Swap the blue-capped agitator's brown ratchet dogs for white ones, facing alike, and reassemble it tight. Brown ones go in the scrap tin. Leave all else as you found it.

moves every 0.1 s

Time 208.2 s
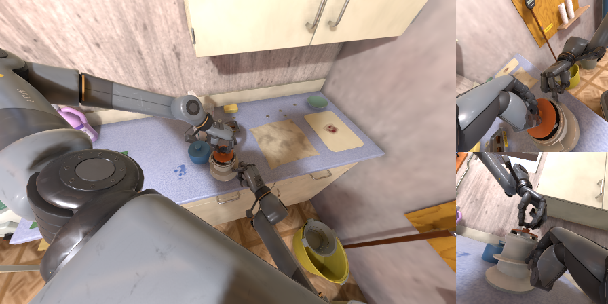C554 R511648332441556558492424565000t524544581i523547624m506544575r487540567e567625206 L500623342500600499400500492019t516473624i525440624m506435625r486457556e405535312 E530554

L500503500
L500504500
Lt501484496m500507497
R500500501i500497499 L500500500t502481495i500507498m500508497
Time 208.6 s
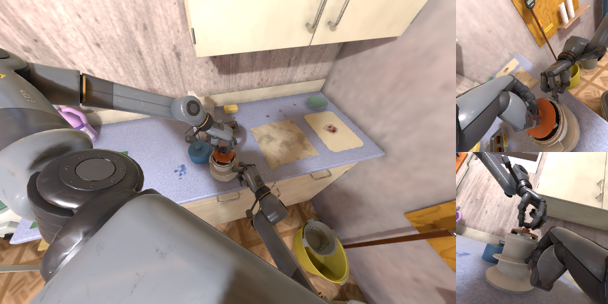C554 R511648332441556558492424565000t524544581i523547624m506544575r487540567e567625207 L501624342501600500400501492019t516473624i525440624m506436624r486457556e405535312 E530554

hold
Lm500509497
Ri500498499 Li500508497
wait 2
R500502500i500499500 L499501500500518500500t501486496i500505498m500507497
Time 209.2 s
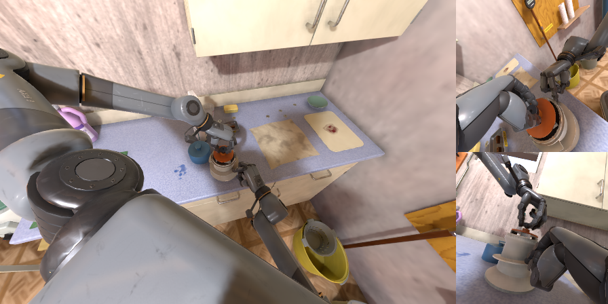C554 R511648332441556558492424565000t524543581i523546623m506544575r487540567e567625206 L500623342500600499400500492019t516473624i525440624m506436625r486457556e405535312 E530554

R500503500 L498501500500536500500t502484495i500506498
R500504501 L498501500500546500500t502481495i500508498m500509497
R500505501 L498501500500552500500t502481494m500510496
R500506500 L498501501500555500500
